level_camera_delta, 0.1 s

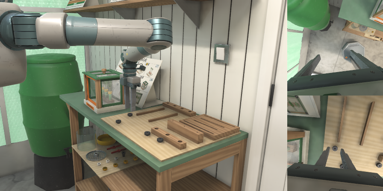R -68 401 1229, 0 100 0, 55 0 -83, 46. L -772 118 1493, 0 100 0, 86 0 -52, 128. Base. Camera 456, 0 26 96, 100 0 0

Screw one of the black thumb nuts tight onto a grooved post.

R500504500 L500500500500500500500 B500500500
